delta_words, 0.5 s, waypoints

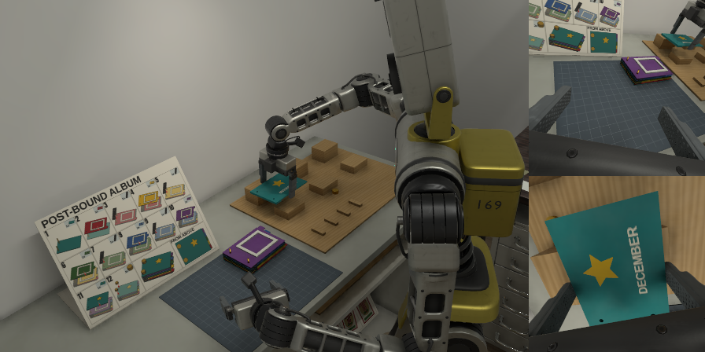R -31 888 1418, -7 100 6, 73 9 -68, 108. L -105 847 900, -33 37 87, 94 0 35, 110. Base. Camera 973, -4 51 86, 100 8 0

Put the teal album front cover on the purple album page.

R left 61 down 5 near 177 ccw 1 close 11 L right 0 B500500500
